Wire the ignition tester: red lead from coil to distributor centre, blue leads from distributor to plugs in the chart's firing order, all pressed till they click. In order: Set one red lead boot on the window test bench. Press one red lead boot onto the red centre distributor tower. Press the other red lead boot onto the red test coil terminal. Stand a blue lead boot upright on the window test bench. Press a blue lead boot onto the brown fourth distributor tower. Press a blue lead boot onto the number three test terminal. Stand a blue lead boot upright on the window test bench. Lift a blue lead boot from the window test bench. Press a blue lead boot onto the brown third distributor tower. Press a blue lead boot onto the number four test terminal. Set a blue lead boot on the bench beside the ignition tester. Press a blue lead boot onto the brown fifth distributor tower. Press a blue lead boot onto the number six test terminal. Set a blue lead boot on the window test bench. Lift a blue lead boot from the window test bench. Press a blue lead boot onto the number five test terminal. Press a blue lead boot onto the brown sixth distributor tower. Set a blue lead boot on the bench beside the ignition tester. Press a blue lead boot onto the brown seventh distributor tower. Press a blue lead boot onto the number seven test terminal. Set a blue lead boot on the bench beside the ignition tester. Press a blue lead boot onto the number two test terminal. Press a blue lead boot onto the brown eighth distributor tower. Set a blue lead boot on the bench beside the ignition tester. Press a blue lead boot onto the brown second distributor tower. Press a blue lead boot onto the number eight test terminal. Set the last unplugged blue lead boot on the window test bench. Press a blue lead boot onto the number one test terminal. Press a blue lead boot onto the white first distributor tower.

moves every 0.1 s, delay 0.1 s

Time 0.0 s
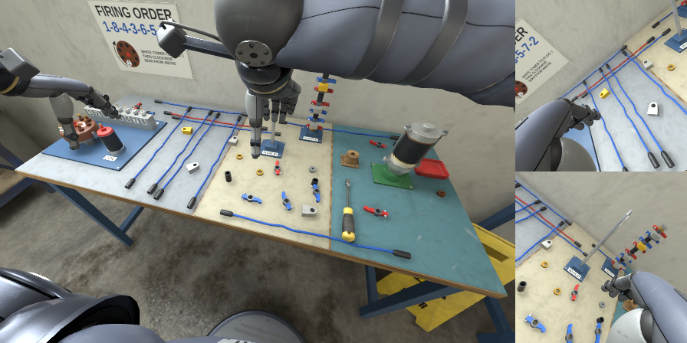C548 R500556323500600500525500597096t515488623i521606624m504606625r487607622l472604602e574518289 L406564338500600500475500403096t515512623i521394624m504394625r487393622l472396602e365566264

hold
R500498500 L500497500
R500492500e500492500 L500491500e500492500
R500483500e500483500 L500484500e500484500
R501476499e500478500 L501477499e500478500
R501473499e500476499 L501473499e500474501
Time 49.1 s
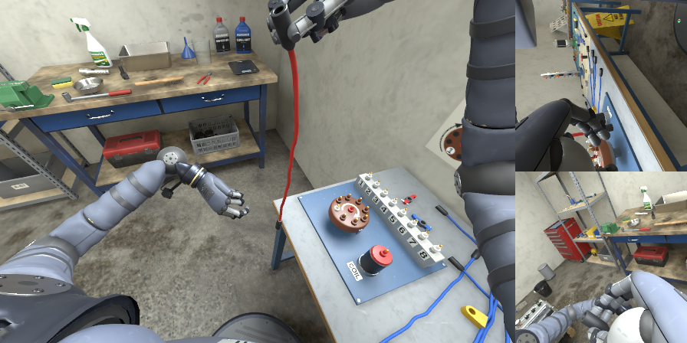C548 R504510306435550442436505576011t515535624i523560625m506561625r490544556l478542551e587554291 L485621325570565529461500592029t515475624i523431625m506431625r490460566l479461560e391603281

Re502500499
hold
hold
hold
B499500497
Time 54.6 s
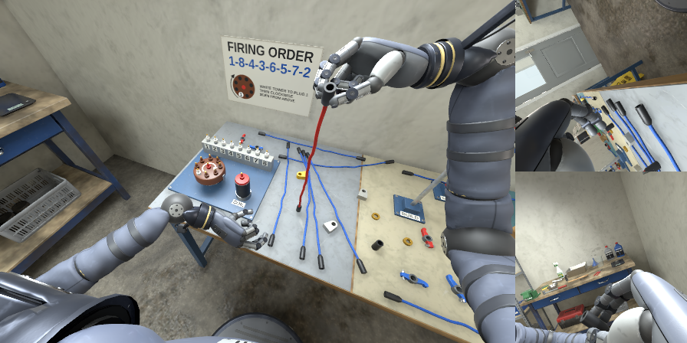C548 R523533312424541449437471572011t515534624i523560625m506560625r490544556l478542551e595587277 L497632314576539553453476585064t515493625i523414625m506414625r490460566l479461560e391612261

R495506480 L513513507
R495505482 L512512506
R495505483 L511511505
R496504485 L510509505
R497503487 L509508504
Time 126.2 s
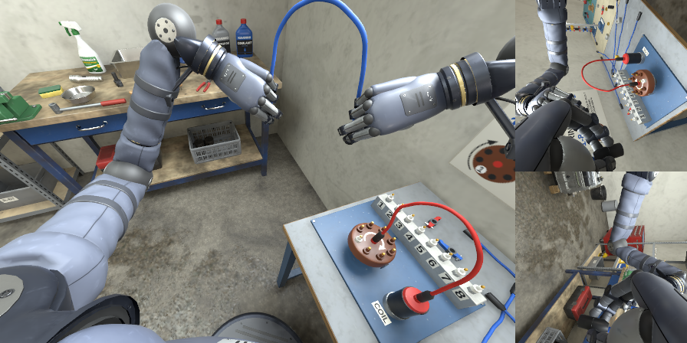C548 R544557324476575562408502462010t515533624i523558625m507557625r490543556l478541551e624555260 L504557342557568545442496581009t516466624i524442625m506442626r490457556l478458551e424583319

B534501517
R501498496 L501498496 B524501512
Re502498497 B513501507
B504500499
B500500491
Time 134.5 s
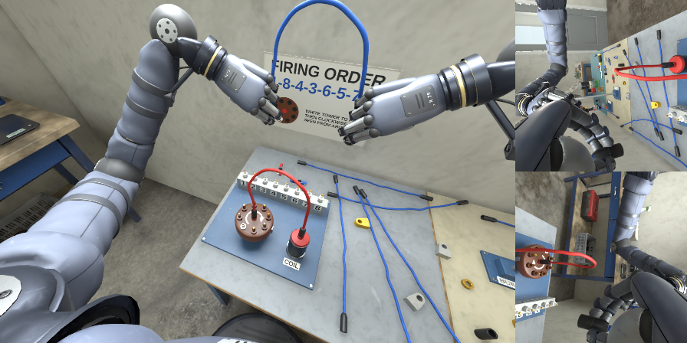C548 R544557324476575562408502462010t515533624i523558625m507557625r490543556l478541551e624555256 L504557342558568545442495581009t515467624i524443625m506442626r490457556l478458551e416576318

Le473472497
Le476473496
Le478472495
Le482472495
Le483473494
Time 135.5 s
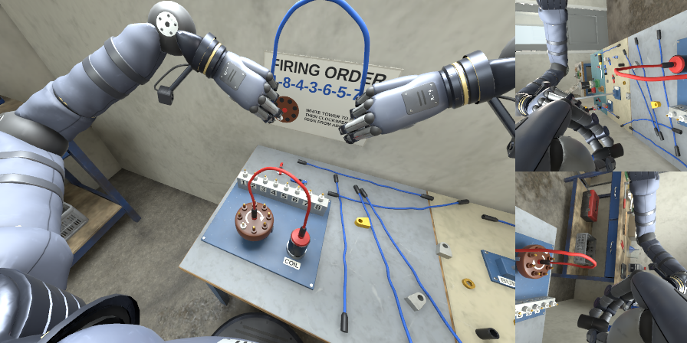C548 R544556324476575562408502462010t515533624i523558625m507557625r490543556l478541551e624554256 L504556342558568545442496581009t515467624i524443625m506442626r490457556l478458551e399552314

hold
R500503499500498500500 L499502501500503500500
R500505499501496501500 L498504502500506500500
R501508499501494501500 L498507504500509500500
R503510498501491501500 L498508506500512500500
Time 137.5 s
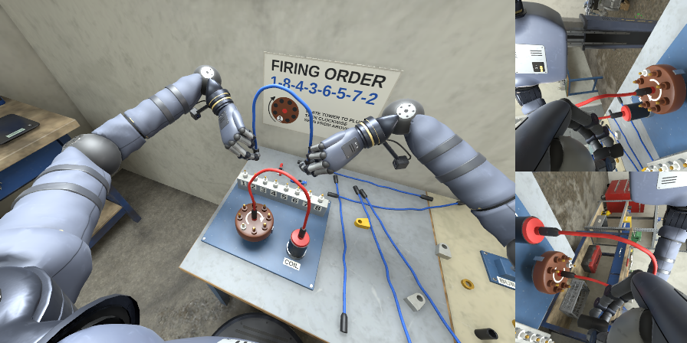C548 R527594338442567546438501421010t515533624i523558625m507557625r490543556l478541551e607577272 L494593347573568496511494599009t515467624i524443625m506442626r490457556l478458551e412569318

R474527523e475509518 L497525488
R476525521e475508516 L498523487
R478524519e476508514 L498522487500501500500
R480522517e477507512 L498520486
R481521516e477506512 L500519486
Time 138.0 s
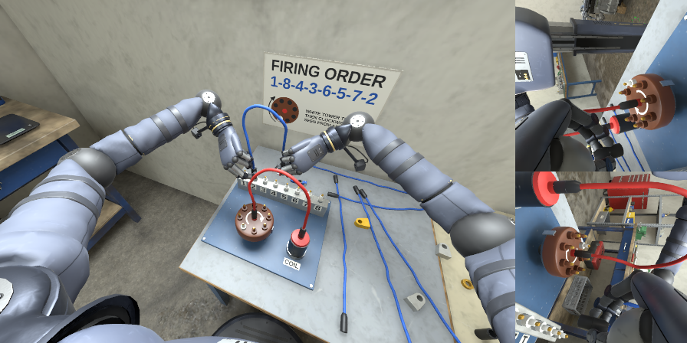C548 R515608349442567547438501421010t515533624i523558625m507557625r490543556l478541551e594581281 L493606340573568494513495599009t516467624i524443625m506442626r490457556l478458551e408575314

R482519515e478504511 L501517486
R484518514 L500517486
R486515511 L500514487500501500500
R489512509 L500512489
R492509507 L501509492
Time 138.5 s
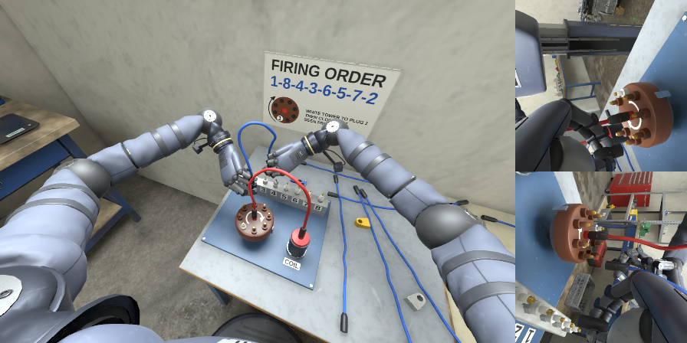C548 R506616356442567547438501421010t515533624i523558625m507557625r490543556l478541551e583583286 L493614333573568493514495599009t516467624i524443625m506442626r490457556l478458551e405579311

R495507504 L501506494
R497504502
hold
R500499500
L500500500
hold
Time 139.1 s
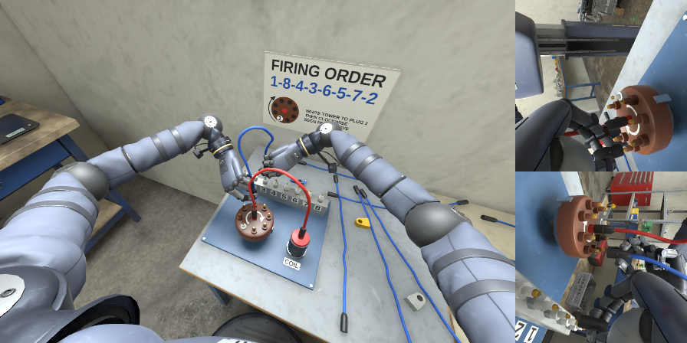C548 R505618358442567547438501422010t515533624i523558625m507557625r490543556l478541551e580583287 L493616331573568493514495599009t516467624i524443625m506442626r490457556l478458551e404580311

hold
R500501500 L500501499500500501500
R500503500 L500503499
R500505499 L500505499500500501500
R500507499 L500506499501500502500
R500508500 L500507498
R500508500 L501507498500500501500
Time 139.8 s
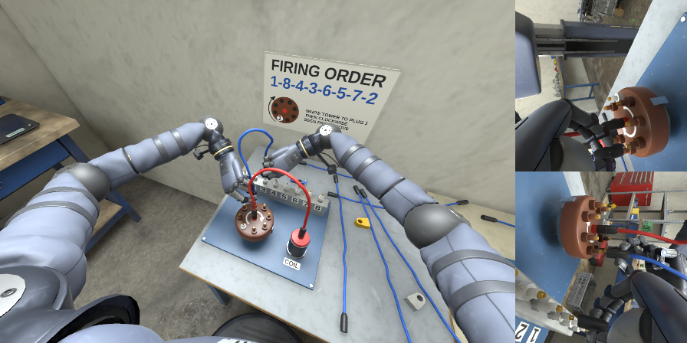C548 R505621358442567547438501422010t515533624i523558625m507557625r490543556l478541551e580585286 L493619331571570494514494599009t516467624i524443625m506442626r490457556l478458551e404581310

R500508500 L500509499
R499508500 L500509500
R499507500 L500507500e500499500
R500505499 L500505500
hold
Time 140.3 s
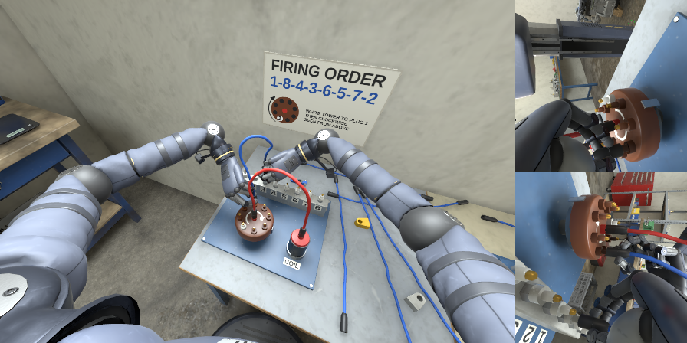C548 R505625358442566547438501421010t515533624i523558625m507557625r490543556l478541551e579586286 L493622331571570494514495599009t515467624i524443625m506442626r490457556l478458551e405581310

R501503500
hold
hold
R501505501 L502505501
R501508502t504528489i498486495m499487494r500500501l500500501 L503508501499500501500t503471488i497512495m499514493r500500501
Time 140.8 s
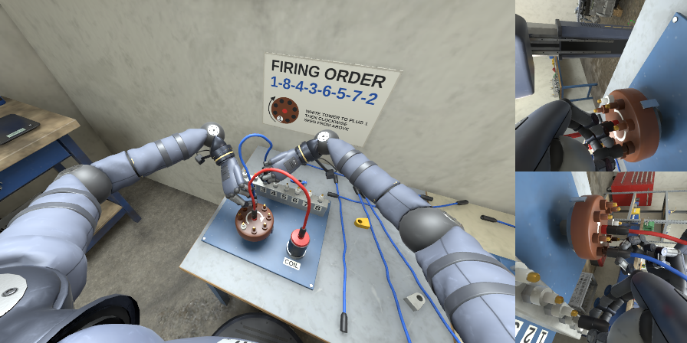C548 R505625358442566547438501422010t514533624i523558625m507557625r490543556l478541551e578587286 L493623331571570494514495599009t515467624i524443625m506442626r490457556l478458551e405582311

R501512504498500500500t506539480i496480491m498481490 L504512502499500502500t505460479i496518492m499520489
R501515506496500499500t506540479i496479490m498481489 L504515504498500503500t506459478i496519491
R502519507496500499500r500500499 L505518505497500503500m500520489r500500499
R502522507496500499500l501500499 L506519505497500503500i493516493
R502522508t508540479 L505521507t505459478i491514494m499521489
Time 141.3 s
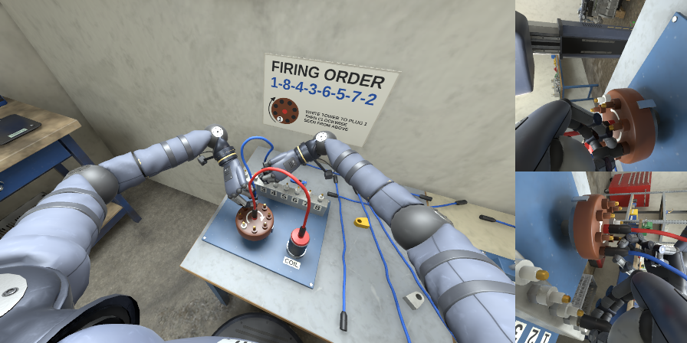C548 R505628360441567545439499421008t513534624i523557625m506556625r490543556l478541552e573587290 L494625333569572492514498599006t515466624i529447624m506442625r490457556l478458551e409583314

R502518509 L504520507
R503515506500501498500 L504517505501501499500i492516492
R502512503501501498500 L504512502502501498500
R501509501502500499500 L503508499502500498500
R501506499503500499500 L503505498502500498500i499520491
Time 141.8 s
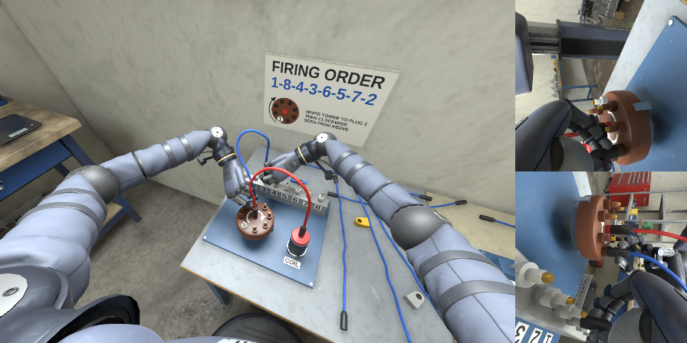C548 R505628359442567546438500421008t512534624i524557625m506556624r490543556l478541551e576588288 L493626333570571493514496599007t511465624i520444625m504441626r490457556l478458551e407583312

L502504498
R500506500
hold
hold
Rt507540480i495479491m499481490 Lt508459479
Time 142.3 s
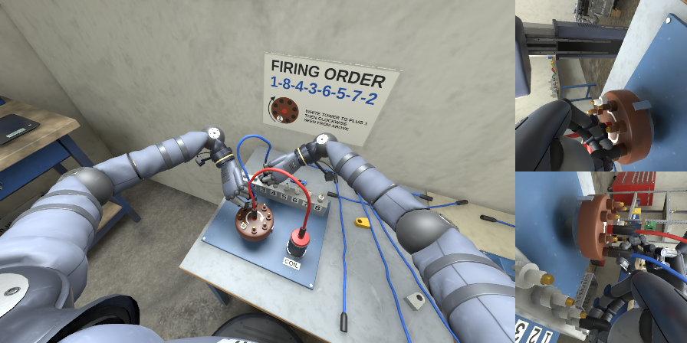C548 R505628358442566547438502422008t513534624i524557625m506556624r490543556l478541551e578588286 L493625331571570494514494599007t512465624i522445624m505442626r490457556l478458551e405583310

R501505500t507535484i496482493m499484492r500500501l500500501 L502505499t507464483i498515493m500519489r500500501
Rt504518493i497494497m500496497r500499502l500499503e501498501 L502504499t505482493i500504498m501508495r500501504l501502503
R502503500t503499499i497506500m501508500r500498506l501498507 L500502500t503501499i501491500m501495498r500502508l501501505
R502500499500500500500t503494500i500510500m501512500r500498509l501498507 L498501500t502507500i500487501m500491499r500501505l500501505
R505496496t504493501i500511501m501512501l500499506 L494496500t503508500i501486501m500491499l500501504
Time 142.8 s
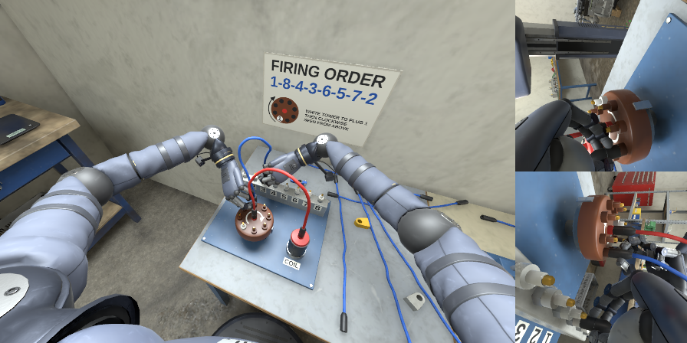C548 R505628357442566547438502421016t513531624i524561625m506562624r490541562l479539556e578587285 L492626331571570494514495599014t514468624i523439624m507437624r490459562l478459555e405583310

R507490494t503493501m500507501l500500505 L491490500t502508501i500492501m499493501r500500502l500501504
R510485491t500497500i499502500m500501500 L490485503t500503501i500498501m499498501
R513483489t499500500m500499500r500500501 L491484506i500501500r500500502
R517481486t499501500 L493482510r500500502e497488503
R520479484 L494480512m500501500
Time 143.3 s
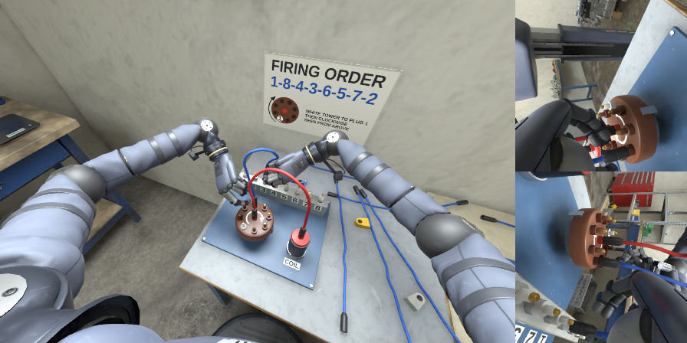C548 R511620352442566548438502422027t515526624i524568625m506568625r490540566l479539561e588587281 L488618333571570494514495599027t515474625i524432625m506432626r490459565l478460559e402579310

R522476481l500500499 L496477515500499500500r500501501l501501500
R523474478e531491484 L499476516
R525472477e532489482 L500475517
R527472476l500500499e530489481 L501475516
R528471474500500500500e530490477 L502473515501499500500
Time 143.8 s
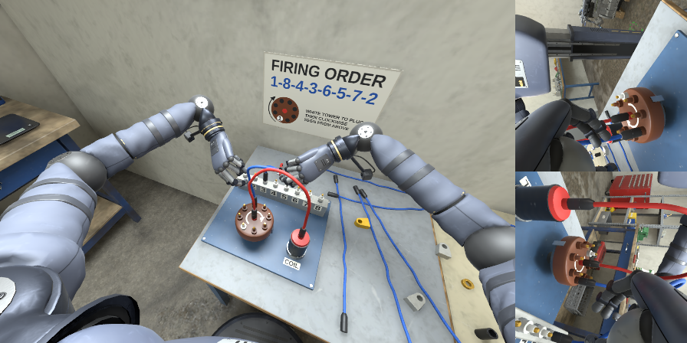C548 R526604339442566548438502422026t515526624i524567625m506568625r490540566l478539560e604582272 L487604343571570494513495599027t515474625i524432625m506433625r490460566l479461559e405573314

R528470472e529489476 L503472512
R529469470e528488474 L504472509500499500500
R529469470e527487473 L504472508
R529470471500501500500e525486473 L504469506500498501500
R528470473499502500500e522485474 L503465503500497501500
